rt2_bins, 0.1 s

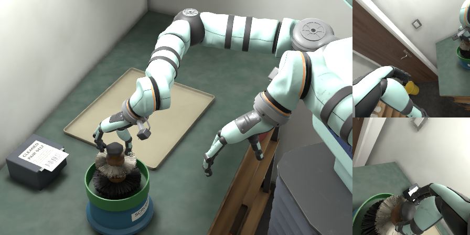R 566 -185 228, -1 0 -100, 85 -52 0, 49, tips 13 8 104, 18 70 105, 3 69 105. L 407 137 445, 0 0 -100, -100 0 0, 81, tips 13 10 103, 18 -89 104, 3 -90 105. Base. Camera 721 784 1147, -23 -73 -64, -95 30 0

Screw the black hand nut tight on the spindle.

0 128 127 128 127 128 169 105 128 129 128 128 128 128 128 128 128 128 128 128 128 128 128 0 128 128 128 128 128 128 128 128 128 128 128 128
